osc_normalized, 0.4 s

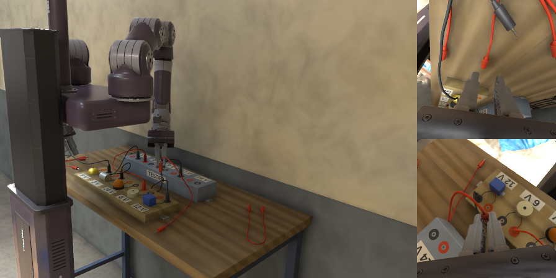R 223 -119 952, -40 -51 -76, -80 60 2, 11. L 130 382 887, 17 -50 -85, 95 31 0, 27. Base. Camera -512 -1049 1348, 70 67 -25, 70 -71 5

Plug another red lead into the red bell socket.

[-0.007, 0.030, -0.031, -0.089, 0.048, -0.020, 0.99, 0.002, 0.001, -0.001, 0.000, 0.000, 0.000, 0.42, 0.000, 0.000, 0.000]
